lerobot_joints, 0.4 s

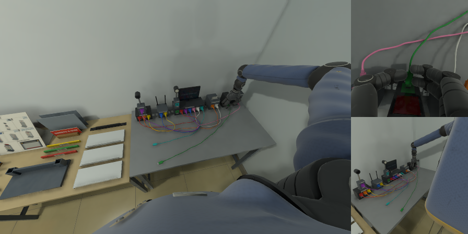R joints 84 58 -110 69 -65 5 12, 791 -674 829, 0 -1 -100, -2 100 -1, 7, tips 0 -16 158, 15 10 159, -15 16 160. Torso joints 809. Base. Head -12 50. Camera 132 -26 1619, 62 -13 -77, -21 -98 -1
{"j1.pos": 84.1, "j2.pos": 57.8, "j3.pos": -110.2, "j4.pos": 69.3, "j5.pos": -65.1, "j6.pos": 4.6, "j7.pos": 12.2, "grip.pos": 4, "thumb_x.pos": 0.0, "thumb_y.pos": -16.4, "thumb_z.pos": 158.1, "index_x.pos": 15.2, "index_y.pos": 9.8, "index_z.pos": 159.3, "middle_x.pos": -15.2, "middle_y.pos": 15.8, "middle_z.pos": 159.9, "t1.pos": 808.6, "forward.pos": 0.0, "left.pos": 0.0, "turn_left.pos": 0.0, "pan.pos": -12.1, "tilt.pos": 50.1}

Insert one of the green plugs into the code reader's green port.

{"j1.pos": 83.9, "j2.pos": 56.1, "j3.pos": -110.2, "j4.pos": 66.4, "j5.pos": -65.7, "j6.pos": 5.8, "j7.pos": 11.3, "grip.pos": 0, "thumb_x.pos": 0.0, "thumb_y.pos": 3.6, "thumb_z.pos": 144.8, "index_x.pos": 15.2, "index_y.pos": -6.0, "index_z.pos": 149.9, "middle_x.pos": -15.2, "middle_y.pos": -2.0, "middle_z.pos": 150.5, "t1.pos": 808.6, "forward.pos": 0.0, "left.pos": 0.0, "turn_left.pos": 0.0, "pan.pos": -12.0, "tilt.pos": 50.1}
